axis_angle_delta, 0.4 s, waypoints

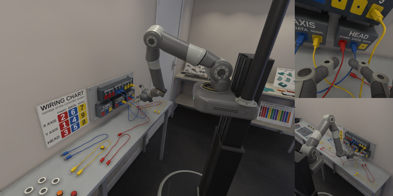R 590 -250 972, 75 -42 -52, -33 -91 26, 21, tips 0 -23 176, 30 125 157, 0 21 178, -30 125 157. Base. Camera 250 907 1523, 19 -89 -41, -97 -23 6

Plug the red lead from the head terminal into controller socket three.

position: -7.6 3.7 3.6; rotation: 0.31 0.94 0.13 13.6; gripper: 2.1; thumb: 0.0 0.0 0.0; index: 0.0 0.0 0.0; middle: 0.0 0.0 0.0; ring: 0.0 0.0 0.0
base: 0.0 0.0 0.0
